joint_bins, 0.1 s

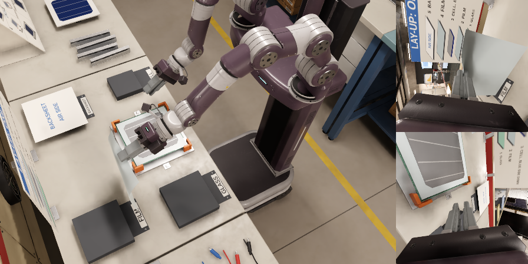R joints -12 2 75 89 15 -39 86, 498 -131 111, 79 0 -62, 62 0 79, 12. L joints -5 27 46 66 9 -27 83, 703 153 225, 92 0 -39, -39 0 -92, 2. Torso joints 820. Base. Camera 821 719 1189, -30 -47 -83, -88 48 5

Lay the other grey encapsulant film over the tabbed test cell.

141 136 124 117 111 135 133 33 117 127 125 133 149 127 113 0 128 128 128 128
